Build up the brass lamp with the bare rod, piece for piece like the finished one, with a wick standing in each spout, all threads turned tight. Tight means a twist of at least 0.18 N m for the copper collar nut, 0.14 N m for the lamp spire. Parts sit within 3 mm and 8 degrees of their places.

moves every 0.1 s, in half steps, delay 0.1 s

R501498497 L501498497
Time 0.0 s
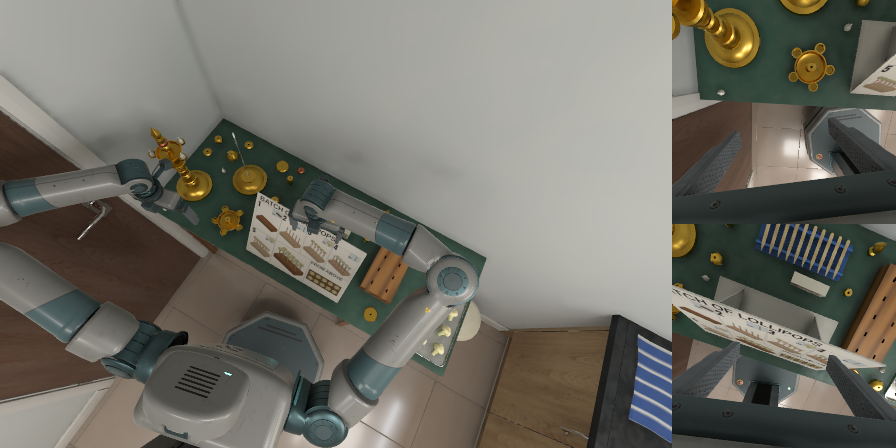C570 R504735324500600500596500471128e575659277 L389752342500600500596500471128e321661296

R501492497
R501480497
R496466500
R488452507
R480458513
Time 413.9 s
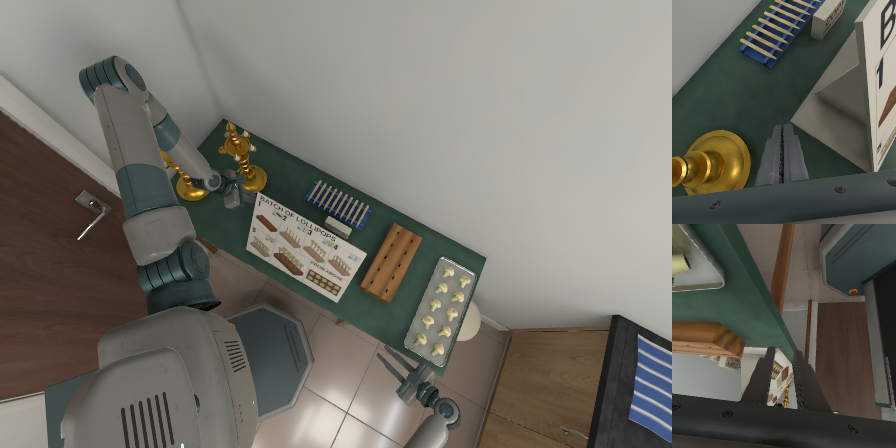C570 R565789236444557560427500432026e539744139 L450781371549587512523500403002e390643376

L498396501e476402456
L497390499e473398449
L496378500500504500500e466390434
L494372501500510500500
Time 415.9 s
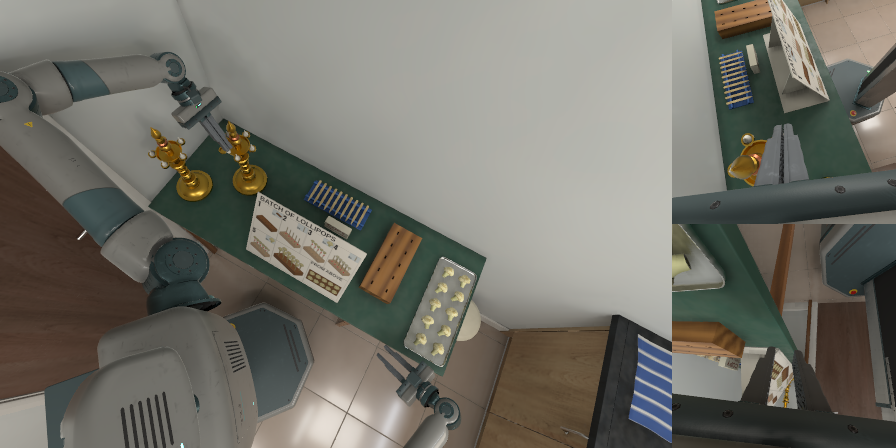C570 R566789236444557560427500432026e539745139 L431720390539586469437500422002e356631348

L450512545501542502500
L462536533501538502500
L474546518501528502500
L485542507501518502500
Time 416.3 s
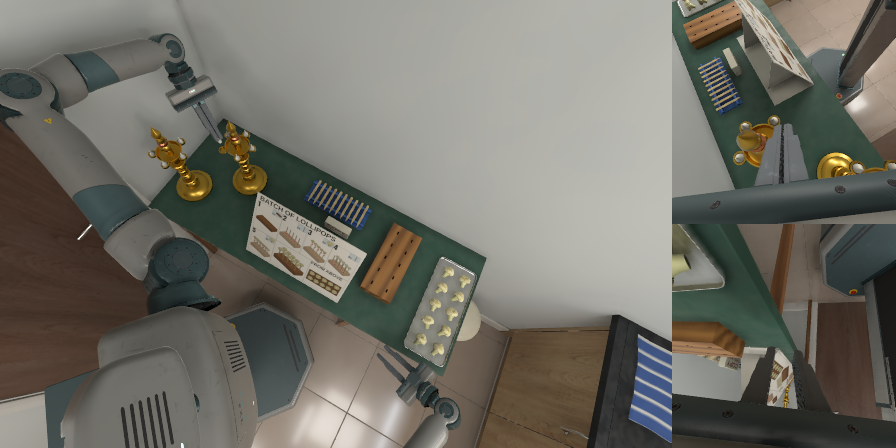C570 R565789236444557560427500432026e539745139 L423721398531586460421500439002e360637355

L493528500
hold
L498504497
hold
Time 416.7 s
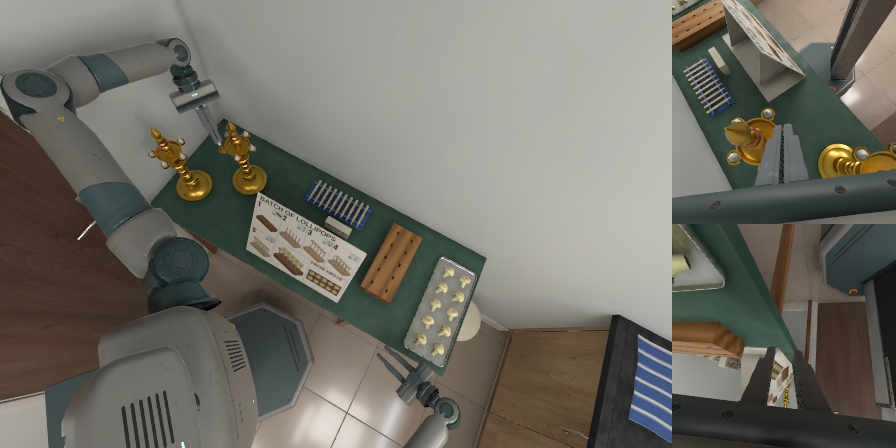C570 R566789236444557560427500432026e539745139 L422726399527587458416500445002e363640358

hold
L500506500
L500514500
L500530500
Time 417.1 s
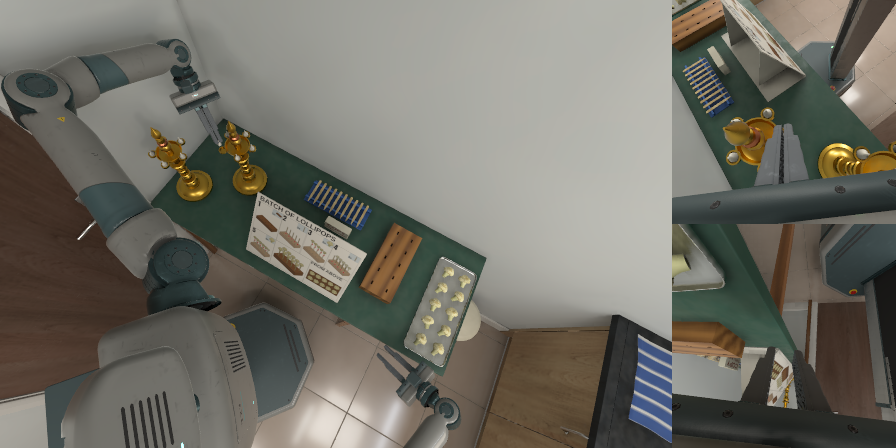C570 R566789236444557560427500432026e539745139 L422727399527587458416500445002e363640358

L499540498
L499542498
L498534497
L498524497
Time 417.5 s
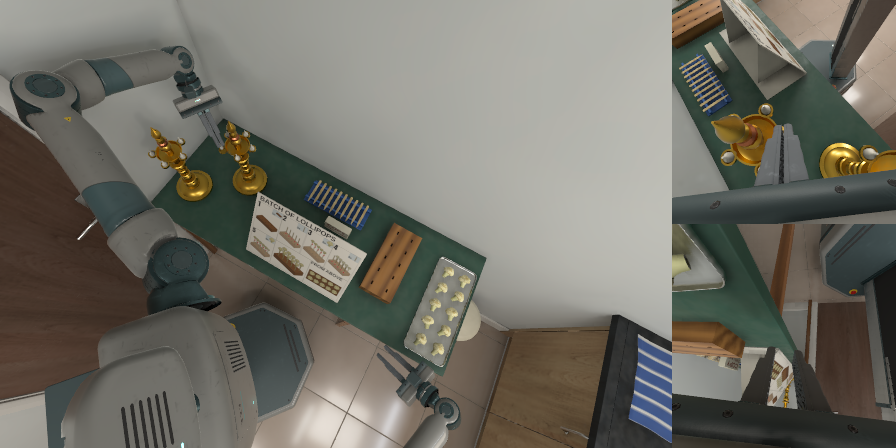C570 R566789236444557560427500432026e539745139 L422733399527587458416500445002e364642359

L500516496
L500510496
L501506497500500500518
L499502498
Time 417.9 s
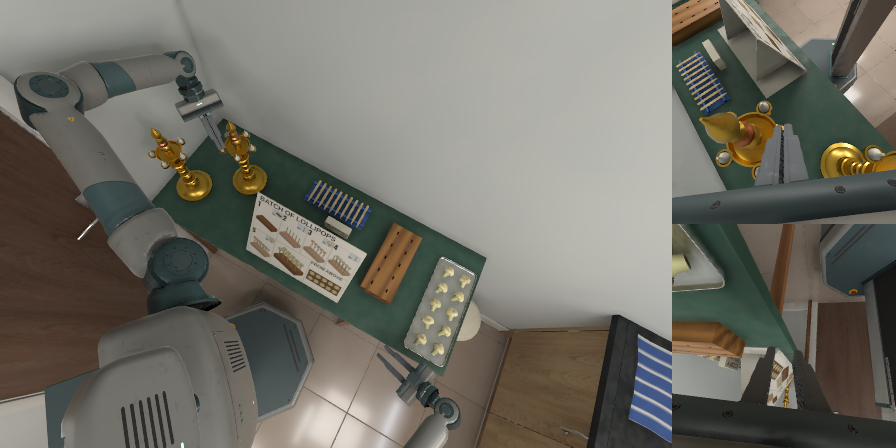C570 R566789236444557560427500432026e539745139 L422736399527587458416500445002e364643360

hold
hold
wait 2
L497490499
L495482503
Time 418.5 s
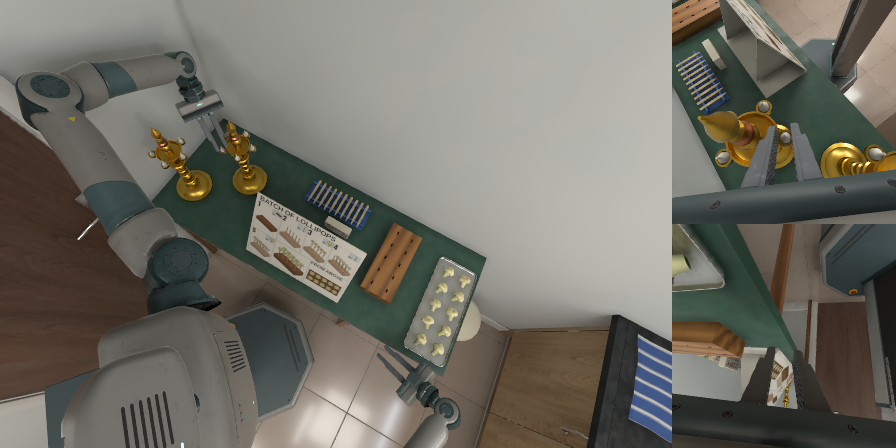C570 R566789236444557560427500432026e539745139 L422737399527587458416500445020e364643360

L491472508
L487462513
L484452519
L481440523
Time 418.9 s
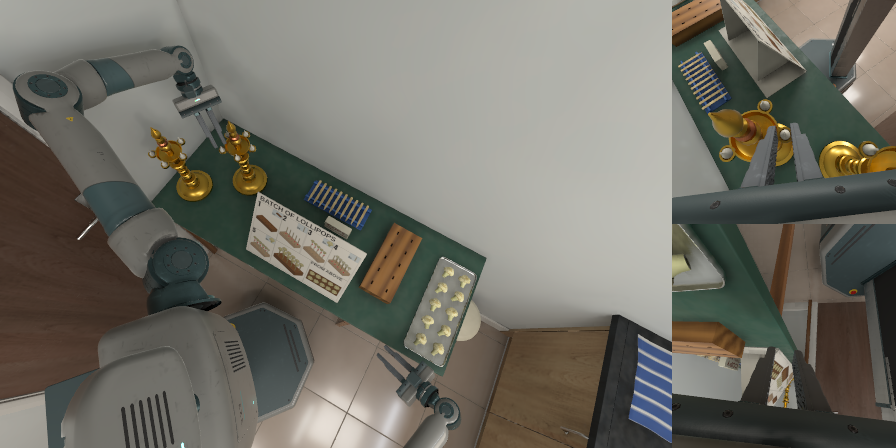C570 R566789236444557560427500432026e539745139 L421733401527587458416500445020e364643360

L483424522
L485408518e501478494
L492396510e502470492
L503390501e502468492
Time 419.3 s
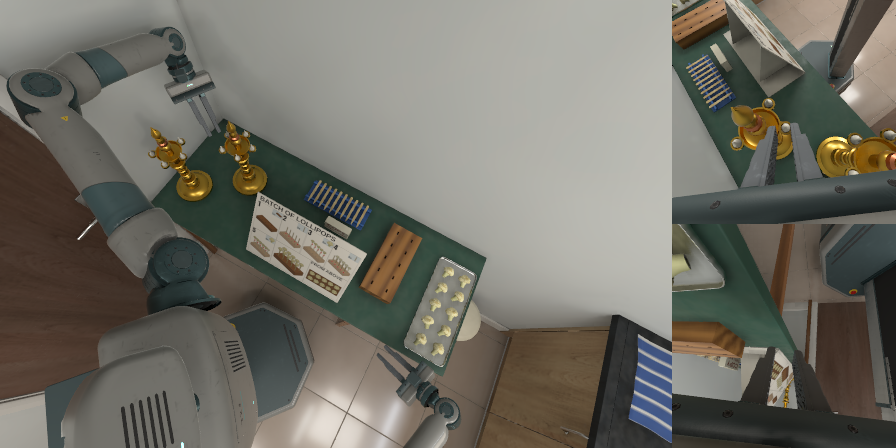C570 R565789236444557560427500432026e539745139 L418721405527587458416500445020e364641359

L523400491e503472493
L543416483e509476499
L567438475
L587454470
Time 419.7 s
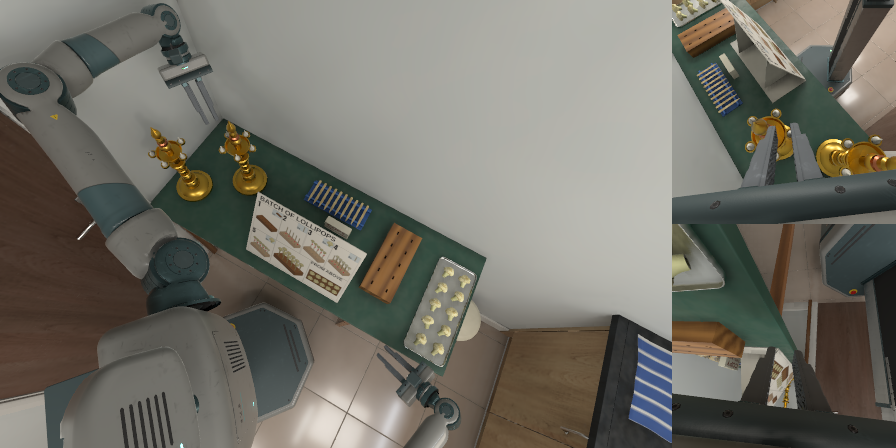C570 R565789236444557560427500432026e539744139 L422706404527587458416500445020e364636358

L606468466
L620478459
L631486457
L636490454501496497500
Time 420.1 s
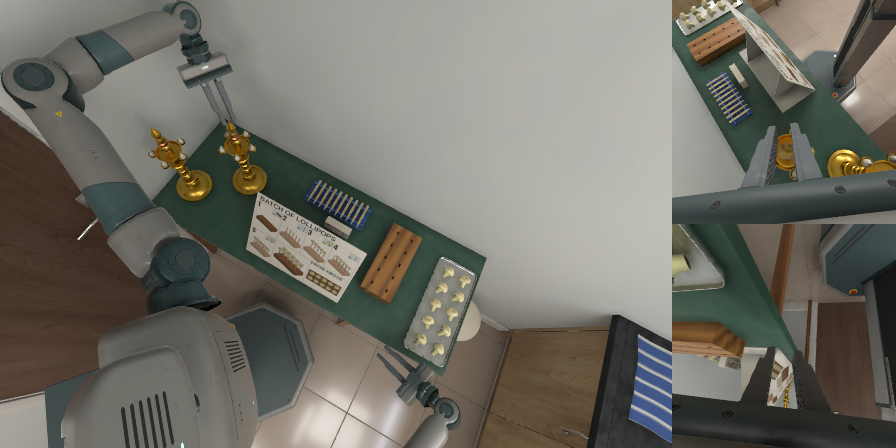C570 R566789236444557560427500432026e539745139 L439702399527587458416499445020e367635360

L640494453501490497500
L643496454501482497500e545516536
L643496454499476498500
L644498456499472498500
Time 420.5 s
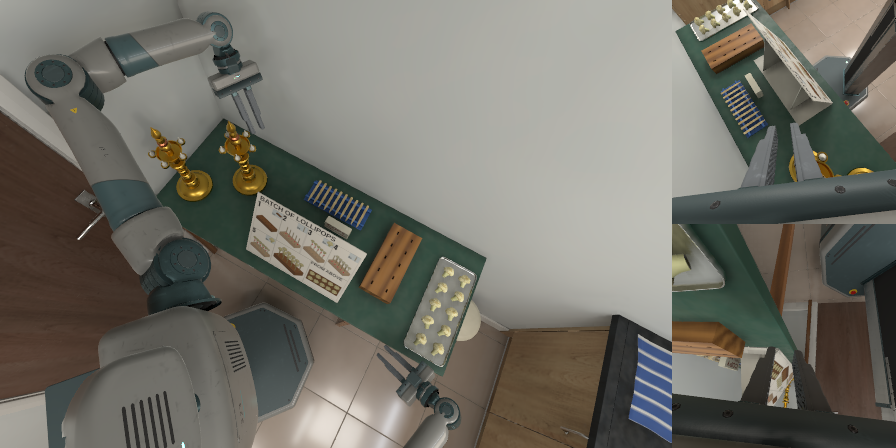C570 R566789236444557560427500432026e539745139 L461701393529587460419500441020e374637366

L644496456499470498500
L644496456501468497500
L644496456501468497500
L644498456501466497500
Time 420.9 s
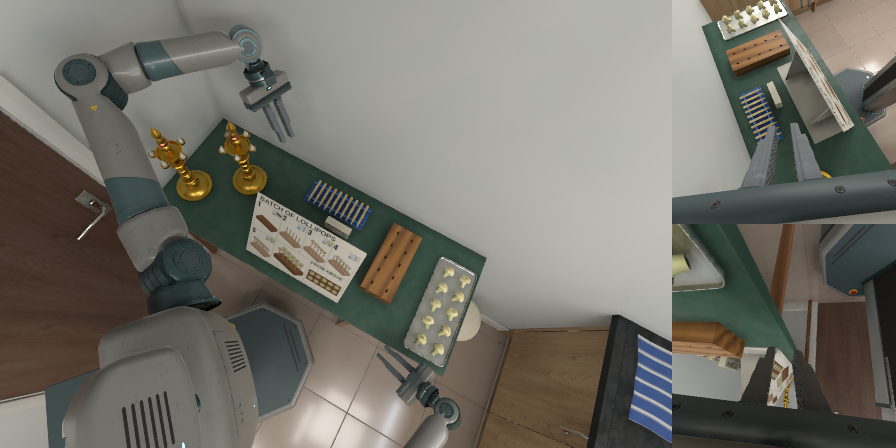C570 R566789236444557560427500432026e539745139 L483701387534587465429499429020e382642372

L644500456499466498500
L644502456499466498500
L644510459500468496500
L637522460501470497500
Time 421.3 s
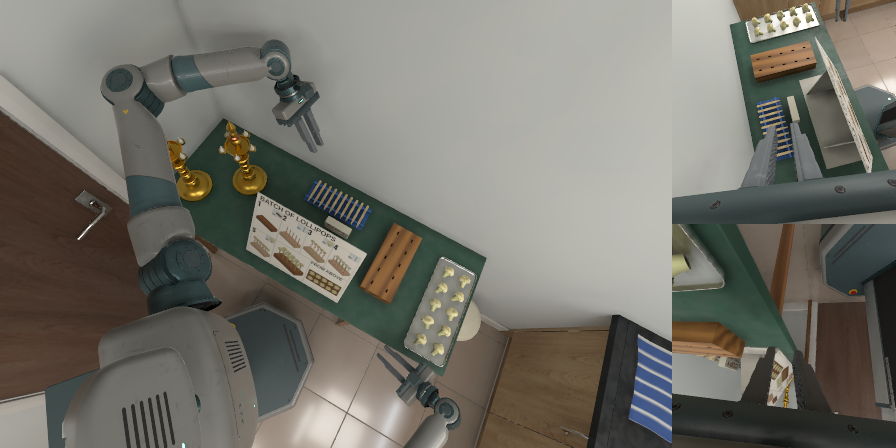C570 R566789236444557560427500432026e539745139 L506702381540587472443499418020e395654380

L611548467501472497500
L580568474501474497500
R498498497500500500500 L544570484501480497500
L520560490499486498500
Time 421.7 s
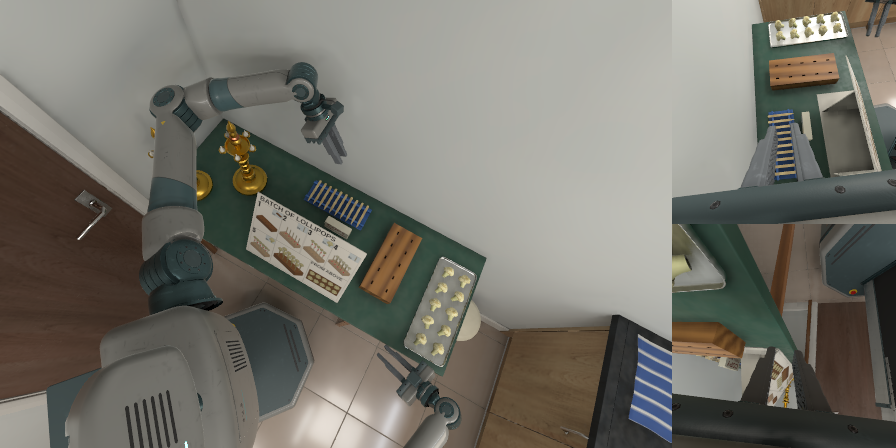C570 R566789236444557560427500432026e539745139 L523710376544587478456500410020e410673384

L505536497
L501518497
hold
hold
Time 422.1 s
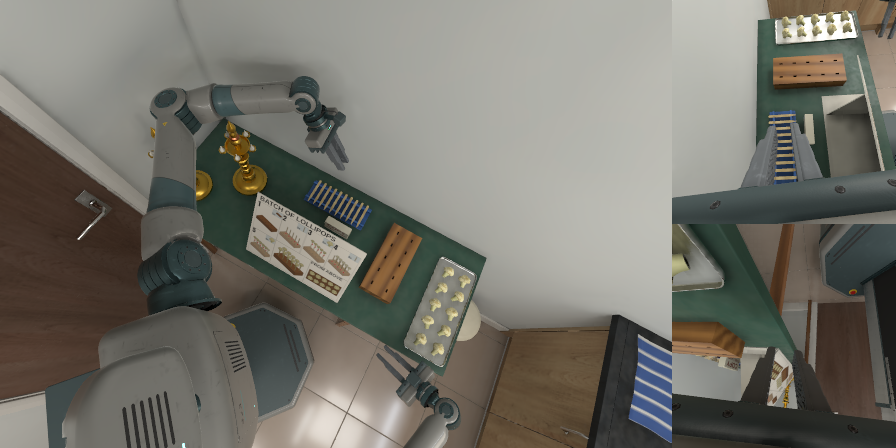C570 R565789236444557560427500432026e539745139 L525716376546586479460500408020e410674384

hold
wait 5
L497496495
hold
hold
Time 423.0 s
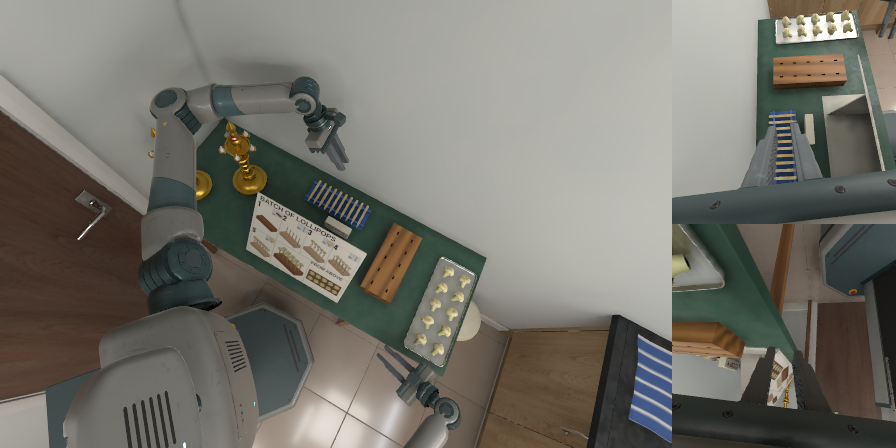C570 R566789236444557560427500432026e539745139 L525716376546586479460500408020e410674384

L498498497
hold
hold
hold
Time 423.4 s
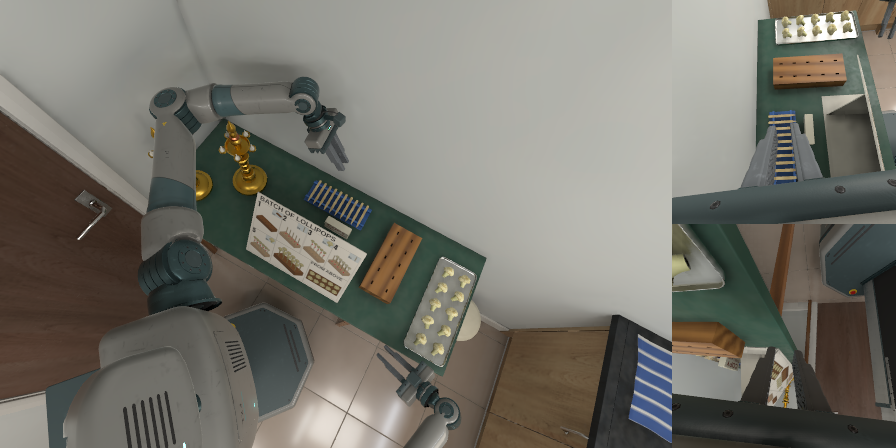C570 R565789236444557560427500432026e539745139 L525716376546586480460500408020e410674384

hold
hold
hold
hold
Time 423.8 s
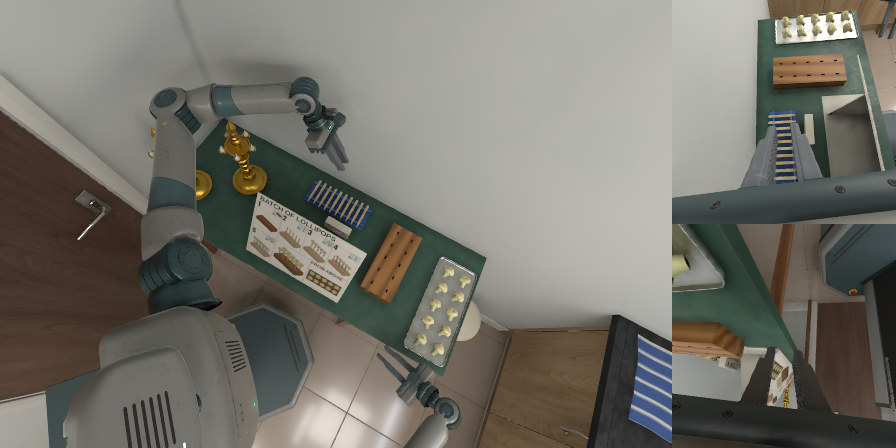C570 R565789236444557560427500432026e539745139 L525716376546586479460500408020e410674384

done
